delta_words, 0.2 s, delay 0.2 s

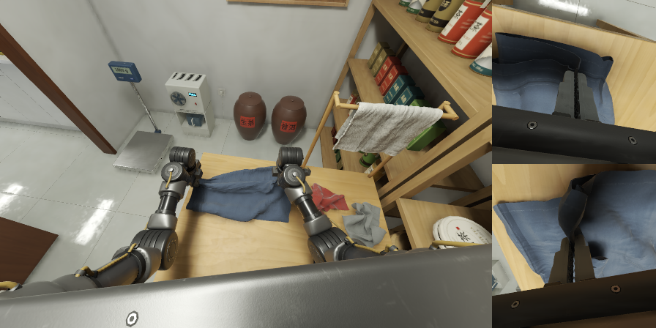R 150 710 413, -2 99 11, -1 11 -99, 4. L -229 731 414, 1 100 3, 18 -3 98, 3. Base. Head -6 54. Camera 1601, 0 81 58, 100 0 0

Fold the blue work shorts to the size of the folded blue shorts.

R right 6 down 44 away 25 tipnear 5 tipright 1 close 4 L right 2 down 30 away 15 tipnear 1 tipleft 1 close 3
